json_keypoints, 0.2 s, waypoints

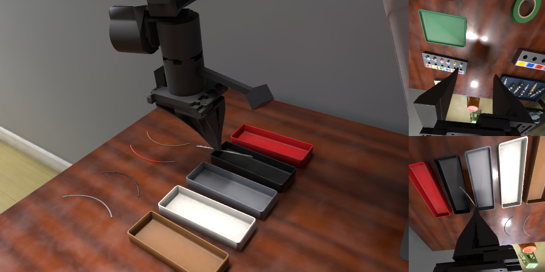R 371 -227 72, -1 -1 -100, 6 100 -1, 0. L 396 296 141, 5 -2 -100, 10 100 -1, 75. Camera 122 161 415, 47 -67 -58, -85 -52 -8
{"right": {"points": [372.8, -225.6, 192.3, 370.5, -237.0, 72.5, 371.6, -217.1, 72.2]}, "left": {"points": [390.2, 297.9, 260.7, 400.3, 343.1, 140.3, 391.1, 248.5, 141.5]}}

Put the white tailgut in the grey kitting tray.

{"right": {"points": [350.0, -201.2, 189.8, 347.8, -212.7, 70.0, 349.3, -192.8, 69.7]}}
